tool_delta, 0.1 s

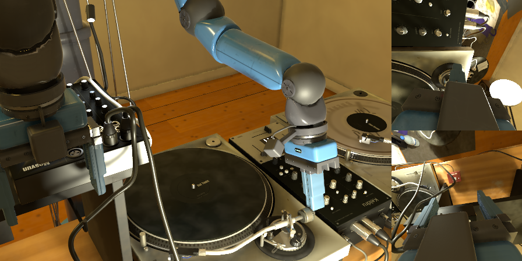R -171 338 403, 0 100 0, -86 0 -51, 94. L 217 545 624, 15 94 -31, 41 -35 -84, 0. Camera 698, -1 53 85, 100 1 0

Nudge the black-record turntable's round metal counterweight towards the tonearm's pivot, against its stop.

R500501500 L495500500500500500501
